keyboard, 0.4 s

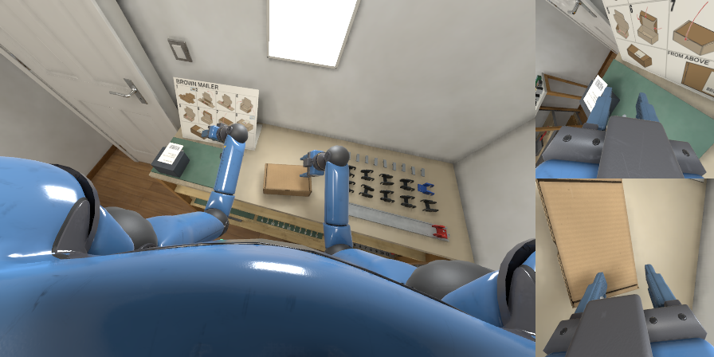R 160 686 406, -29 89 35, 5 -35 93, 64. L -262 626 535, -69 57 45, 70 69 19, 42. Base. Head 9 63. Camera 1651, 0 89 45, 100 0 0

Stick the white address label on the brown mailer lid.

L> a87 f2 w26 i11 q26 j12 x1
